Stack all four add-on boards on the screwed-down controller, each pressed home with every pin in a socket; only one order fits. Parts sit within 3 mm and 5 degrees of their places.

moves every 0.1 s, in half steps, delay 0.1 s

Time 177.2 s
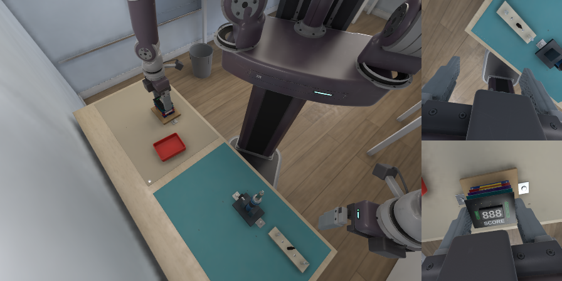C558 R458643383501600500437500578068e476518383 L578615263501600501407500536094e590498295

R502496502500500502514
hold
hold
R502498500
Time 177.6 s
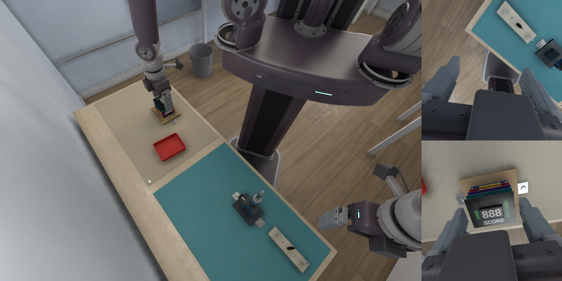C558 R458642383500600500437500578082e476517383 L578615263501600501407500536094e590497295

hold
hold
R502486502
R502472502
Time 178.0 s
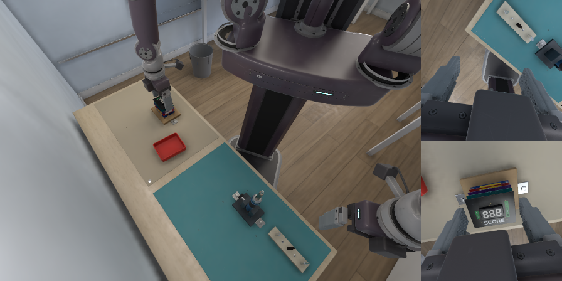C558 R458642383500600500437500578082e476517383 L578615263501600501407500536094e590497295

R502456500
R502442500
R502430500
R504424500
